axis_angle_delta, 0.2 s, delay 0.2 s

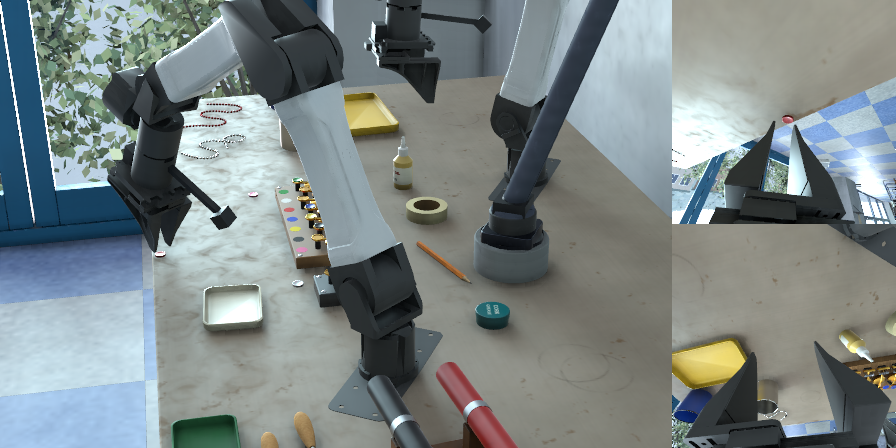R 251 -348 115, 5 5 -100, -56 83 1, 75. L 465 143 21, 37 -16 -91, 36 93 -2, 23. Camera -344 1312 705, 38 -82 -43, -91 -41 -3

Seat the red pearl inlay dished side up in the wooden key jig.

right position: 0.0 0.0 0.0; rotation: -0.85 -0.46 -0.24 0.1
left position: 0.2 -0.1 -0.6; rotation: 0.39 0.92 -0.11 0.5; gripper: 2.3
